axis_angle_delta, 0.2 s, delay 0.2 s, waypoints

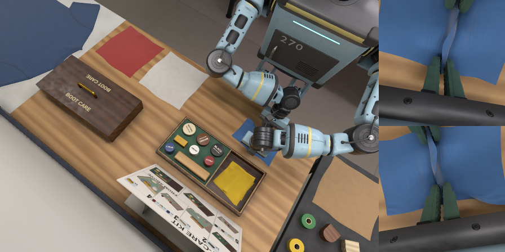R 374 52 17, 44 -2 -90, -6 -100 0, 6. L 463 48 16, -20 1 -98, 5 100 0, 8. Base. Camera 926 -31 969, -37 -19 -91, -56 82 6

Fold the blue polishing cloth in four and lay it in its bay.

right position: 0.1 -0.1 4.5; rotation: -0.42 0.91 0.01 0.2; gripper: 0.5
left position: 0.0 0.0 4.6; rotation: -0.79 0.05 0.61 0.4; gripper: 0.4
base: 0.0 0.0 0.0
